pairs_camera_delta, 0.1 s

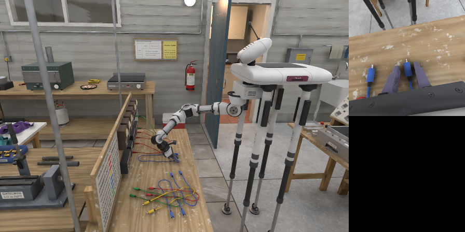R 19 316 1550, 62 69 37, 14 37 -92, 32. Base. Camera 889, 1 -93 -37

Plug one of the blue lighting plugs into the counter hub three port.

position x=+0 y=+4 z=+2 rotation rx=-0.4 ry=-0.2 rz=+0.4 grip=-32 | base forward=+0 left=+0 turn_left=+0.0
